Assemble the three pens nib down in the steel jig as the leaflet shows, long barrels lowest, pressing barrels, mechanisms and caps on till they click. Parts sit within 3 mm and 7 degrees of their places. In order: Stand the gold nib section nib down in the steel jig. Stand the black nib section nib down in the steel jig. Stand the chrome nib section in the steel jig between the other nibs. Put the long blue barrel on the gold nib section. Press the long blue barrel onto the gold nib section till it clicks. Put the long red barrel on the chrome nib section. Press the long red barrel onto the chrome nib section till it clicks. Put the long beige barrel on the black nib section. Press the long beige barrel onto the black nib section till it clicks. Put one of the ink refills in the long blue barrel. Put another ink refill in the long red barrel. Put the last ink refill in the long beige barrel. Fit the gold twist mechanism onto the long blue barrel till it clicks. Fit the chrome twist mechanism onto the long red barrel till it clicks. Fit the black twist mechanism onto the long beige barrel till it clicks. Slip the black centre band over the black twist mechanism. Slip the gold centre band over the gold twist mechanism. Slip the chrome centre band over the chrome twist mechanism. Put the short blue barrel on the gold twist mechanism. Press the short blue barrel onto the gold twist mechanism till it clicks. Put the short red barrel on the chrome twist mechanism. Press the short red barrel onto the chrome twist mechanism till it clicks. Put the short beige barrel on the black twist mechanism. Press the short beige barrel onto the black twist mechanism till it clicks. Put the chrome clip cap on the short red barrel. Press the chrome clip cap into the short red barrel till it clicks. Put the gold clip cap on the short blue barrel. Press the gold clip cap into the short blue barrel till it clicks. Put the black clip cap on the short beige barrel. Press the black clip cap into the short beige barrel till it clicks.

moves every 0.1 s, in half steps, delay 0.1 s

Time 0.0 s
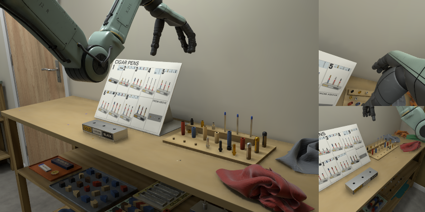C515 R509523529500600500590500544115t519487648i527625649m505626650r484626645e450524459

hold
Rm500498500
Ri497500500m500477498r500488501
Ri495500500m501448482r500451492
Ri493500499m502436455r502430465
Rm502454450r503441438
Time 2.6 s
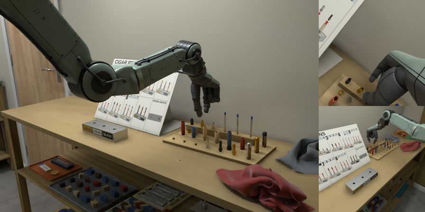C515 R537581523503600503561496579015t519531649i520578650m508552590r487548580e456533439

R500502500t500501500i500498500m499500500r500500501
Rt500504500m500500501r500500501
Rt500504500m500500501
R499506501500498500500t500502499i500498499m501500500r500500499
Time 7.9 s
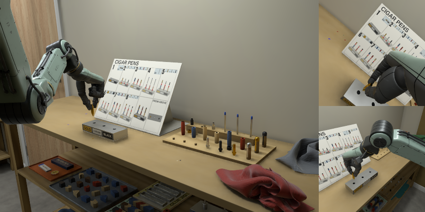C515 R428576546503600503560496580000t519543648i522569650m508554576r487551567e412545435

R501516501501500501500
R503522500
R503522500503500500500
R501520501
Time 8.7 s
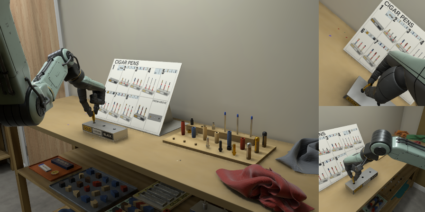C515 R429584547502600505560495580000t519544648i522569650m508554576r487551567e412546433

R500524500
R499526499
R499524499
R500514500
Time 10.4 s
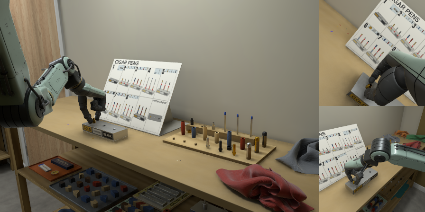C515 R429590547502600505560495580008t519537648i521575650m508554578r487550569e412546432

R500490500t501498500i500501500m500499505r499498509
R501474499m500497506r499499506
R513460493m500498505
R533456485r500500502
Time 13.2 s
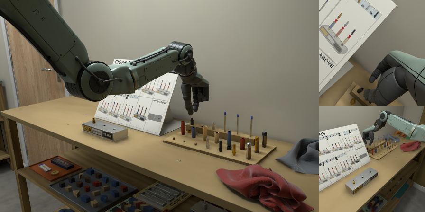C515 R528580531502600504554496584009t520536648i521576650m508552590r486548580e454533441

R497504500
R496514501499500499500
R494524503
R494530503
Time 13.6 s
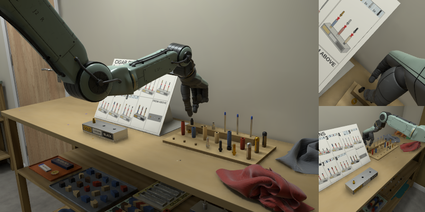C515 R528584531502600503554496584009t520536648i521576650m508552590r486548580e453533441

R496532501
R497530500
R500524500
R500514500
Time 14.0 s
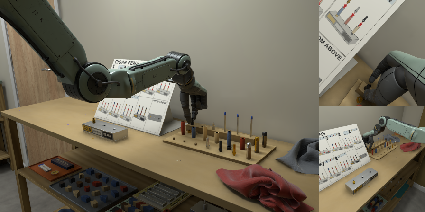C515 R527590532502600503554496584009t520536648i521576650m508552590r486548580e453534441

hold
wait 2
Rt500502500i500498500
R501500499t500504500i500496500
hold
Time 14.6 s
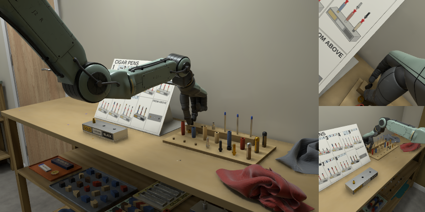C515 R527590532502600503554496584008t520537648i521575650m508552590r486548580e453534441

Rt499504500i500496500
Rt500503500i501496500
Rt500503500i501496500
Rt500499500i500499500
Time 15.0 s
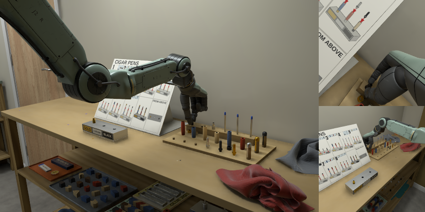C515 R527590531502600503554496584001t519541648i522570650m508552590r486548580e453534441

Rt500503499i500497499m500500499r500500499
Rt501507498i501493498m500500496r500500497
Rt501509497i501491497r500500496
R500490500t501508498m500500496r500500496
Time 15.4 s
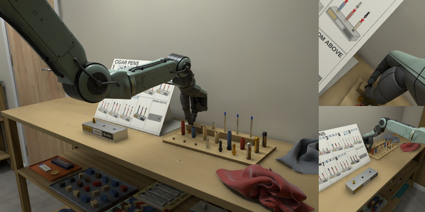C515 R527590531502600503554496584000t520542648i522569650m508552587r486548578e453534441

R500474500t501508498m500500496r500500496
R499460499i501492497m500500496r500500497
R499454499m500500496r500501497
R492450494m500500496r500501497
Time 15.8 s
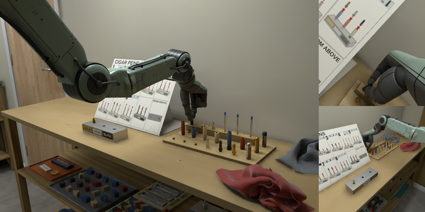C515 R527584531503600504554496584000t519542648i522568649m508552582r486548573e453534441

R480446486
R458456472t501509498m500500496r500501497
R435474457
R415492452
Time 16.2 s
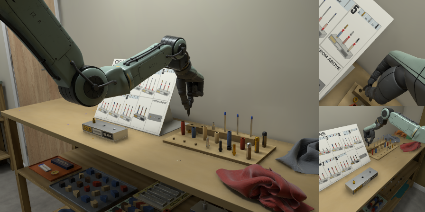C515 R520573527503600504554495584000t519543648i522568649m508552578r486550569e446539436

R403502462m500502499r500502499
R394508476
R391510490
R388510501
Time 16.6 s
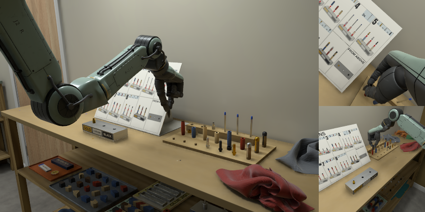C515 R499574519503600504554495584000t519543648i522569649m508554576r486552568e431546425

R390508508
R391508512
R390508514
R395508514
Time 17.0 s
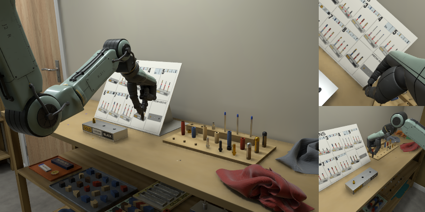C515 R471575522503600504554495584000t519543648i522569649m508554576r486552568e421549419

R401510514
R421512511
R449516508
R476516504
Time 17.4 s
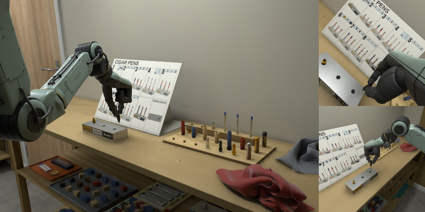C515 R455577524503600503554495584000t519543648i522569649m508554576r486552568e417550416

hold
R499502499
hold
hold
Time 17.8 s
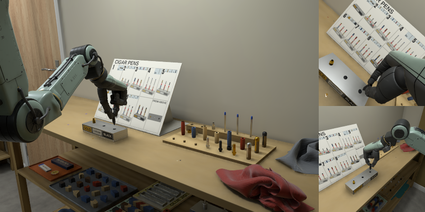C515 R453579524503600503554496584000t519543648i522569649m508554576r486552568e416550416

R501508504497500503500
R503514506493500507500
R503516503t503508497i501492498r500500499
R501514501499500501500
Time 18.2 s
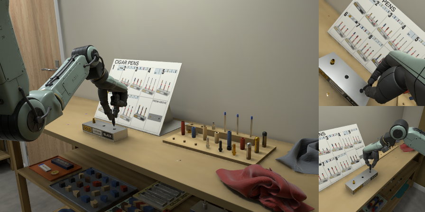C515 R453581525500600500554500584000t519543648i522569649m508554576r486552568e417550418

R500516500
R500516500
R500520500
R500526500
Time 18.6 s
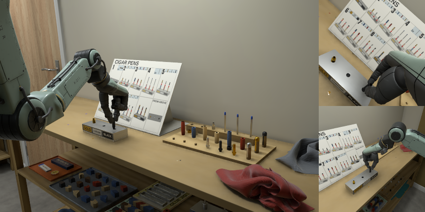C515 R453585525499600500554500584000t520543648i522569650m508554576r486552567e417550417

R500524500
R499518499
R499510499
hold
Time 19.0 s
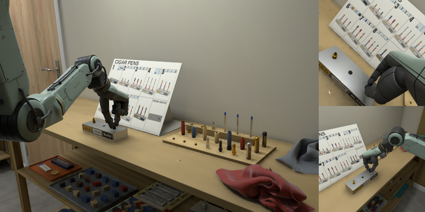C515 R453590525499600500554500584000t520543648i522569650m508554576r486552567e417550416

hold
Rt500506499i501493498
Rt500502499i500498499
Rt501500500i500501500
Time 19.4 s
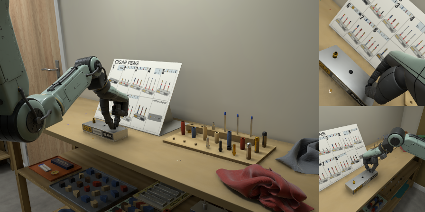C515 R453590525499600500554500584000t519543648i521569650m508554576r486552567e417550416

Rt501499500
Ri500501500
Rt500499500i500501500
Rt500497500i499503500
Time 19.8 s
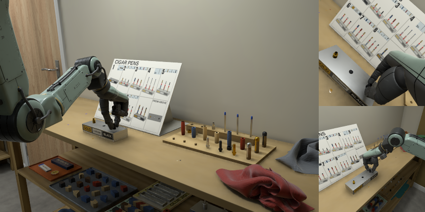C515 R453590525499600500554500584002t520542648i521571650m508554576r486552567e417550416

Rt500496500i499504500
Rt500496500i499505500m500499503r500499504
Rm500499504r500499506
R500498500m500498509r500499506
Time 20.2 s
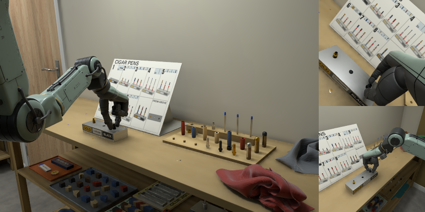C515 R453590525499600500554500584008t520538648i521576650m508554578r486551569e417550416

R500484500t500499501m500499505r500499506
R504468499r500499506
R518462496500498500500m499500503r500498505
R537462492500494500500t500499500r500499503
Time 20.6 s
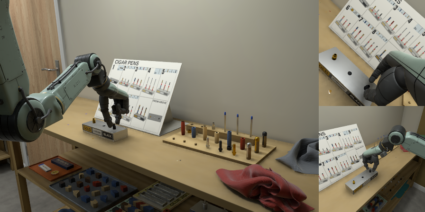C515 R455584524500600500554500584009t520536649i521577650m508552584r486549578e417550417

R565474486500490500500
R588488480500488500500m500500503r500500501
R598496479500488500500
R599496480501488499500m500501503
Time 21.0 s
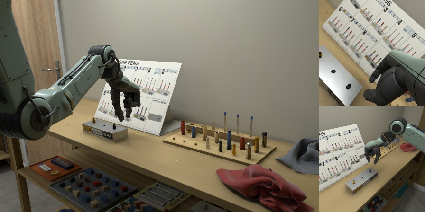C515 R469581521499600500547500588010t520535649i521577650m508552588r486548580e423549420

R599496483501486499500
R599496483501486499500
R599496483501488499500
R599496486501488499500
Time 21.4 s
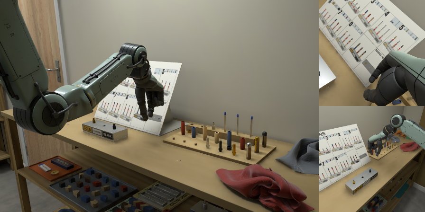C515 R491580517500600502537499593010t520535649i521577650m508553590r486548580e433546424

R599496489501488499500
R599494492501488499500
R598494496501486499500
R600496499503486497500
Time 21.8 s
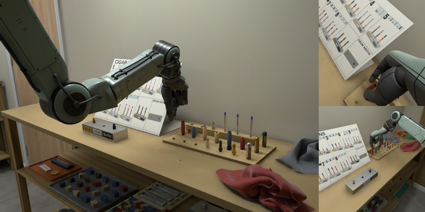C515 R514579515500600503528498596010t520535649i521577650m508553590r486548580e448540430

R600496502503488497500
R598494502501488499500
R591496503501488499500
R579500503501490499500
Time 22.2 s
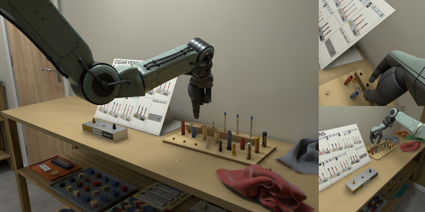C515 R536578516500600504517496598010t520535649i521577650m508553590r486548580e466528436

R557506503500494497500
R533510501
R513510501501498499500
R503504500
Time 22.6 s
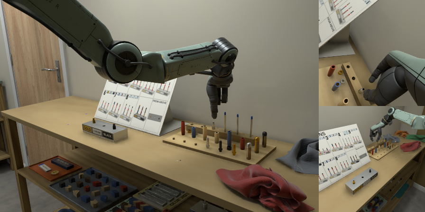C515 R547580516500600504513496599010t520535649i521577650m508553590r486548580e475520439

hold
hold
R496512501500502497500
R493524501
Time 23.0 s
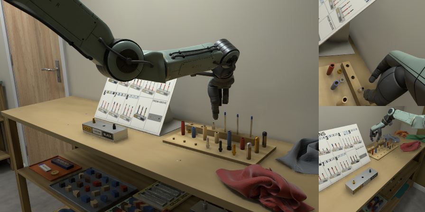C515 R547581516501600504513496599010t520535649i521577650m508553590r486548580e474521438

R493532501
R496532501
R497530500
R500524500
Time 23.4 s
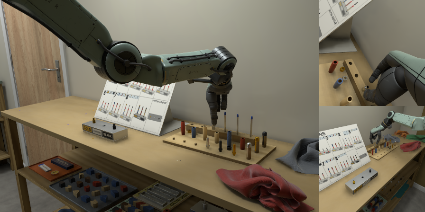C515 R546587516501600504513496599010t520535649i521577650m508553590r486548580e473522438

R500514500
hold
hold
Rt500502500i500498500
Rt500505500i501495500
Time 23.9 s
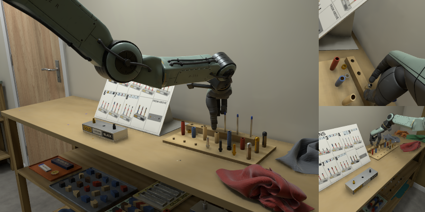C515 R546590516501600504513496599010t520535649i521577650m508553590r486548580e474521439

Rt500505500i501495500
Rt500505500i501494500
Rt500505500i500495500
Rt500503499i500496499m500500499r500500499
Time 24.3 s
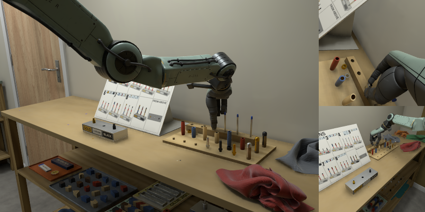C515 R546590516501600504513496599001t520541649i522571650m508553590r486548580e474521439

Rt500507498i501493498m500500497r500500497
Rt501509497i502491497m500499496r500500496
R500496500m500500496
R500484500t501509497m500500496r500500497
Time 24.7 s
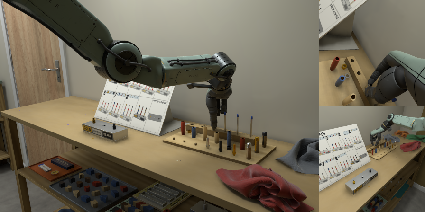C515 R546590516501600504513496599000t520543648i522569650m508552587r486549576e474522439

R500470500t501509497i501491497m500500496r500500497
R499460499m500500496r500500497
R493456499m500500496r500501497
R473458496500502500500m500500496r500501497
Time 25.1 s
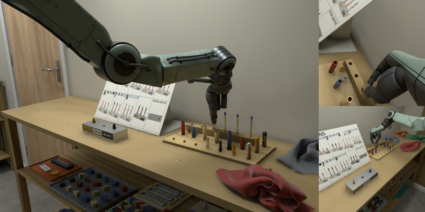C515 R545581516502600505513495599000t519543648i522569650m508553581r486549572e472523438

R452464491
R429478486499502501500m500500497r500501497
R414490484499504501500
R402498490500504503500m500501498r500501498
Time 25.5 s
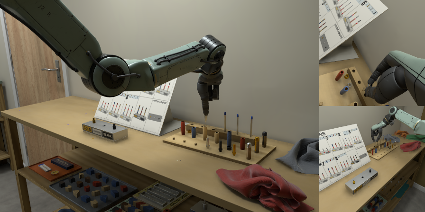C515 R533576514502600504515495599000t519543648i522569650m508553578r486550569e459534433

R400502495500504503500
R397504504499504501500
R398504511499504501500
R400502518499504501500
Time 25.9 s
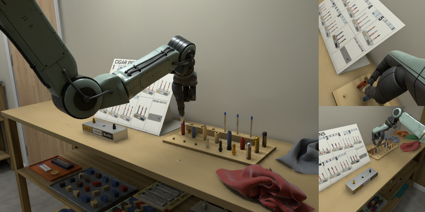C515 R508576514502600504519495598000t519543648i522569650m508554576r486551568e443543427

R401502522500504503500
R401502525501504501500
R404500528500504500500
R404500531499504501500
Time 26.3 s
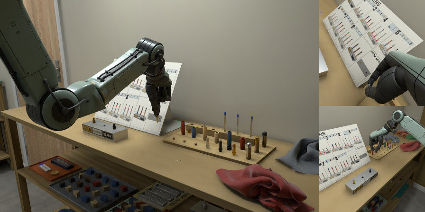C515 R486576519502600504523495597000t519543648i522569650m508554576r486551568e431547424

R404502534500504503500
R404502534501504501500
R405500535501504501500
R404500534500504500500
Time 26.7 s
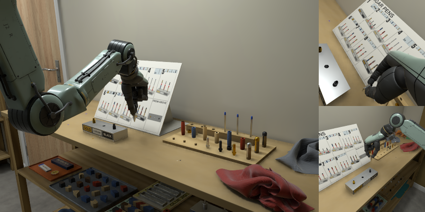C515 R465576527502600504526496596000t519543648i522569650m508554576r486551568e423548422

R407500534500504500500
R411502532501504501500
R422504530501504501500
R446510520
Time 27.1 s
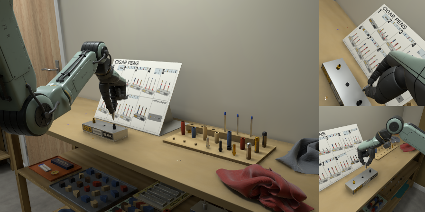C515 R447577533502600504529496596000t519543648i522569650m508554576r486551568e418549423

R469514511
R487512504
hold
hold
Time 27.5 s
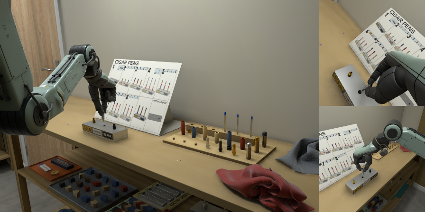C515 R441579536502600504530495595000t519543648i522569650m508554576r486551568e417549423

hold
R499508499t502509498r500501499
R499516499504500499500
R500518500
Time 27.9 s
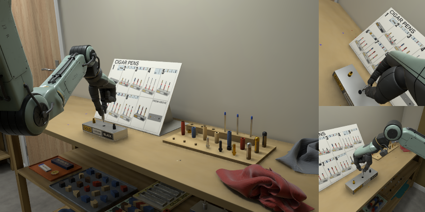C515 R441580536502600505530495595000t520543648i522569650m508554576r486551567e417549422

R500514500
R500514500
R500518500
R500522500
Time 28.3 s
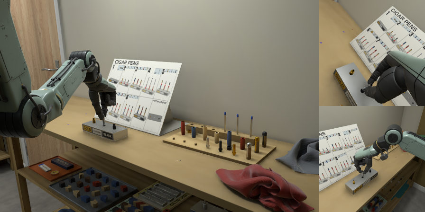C515 R441584536502600506530494595000t520543648i522569650m508554576r486552567e417549421

R500526500t502508498i501492497
R501524499
R500518497
R499510499
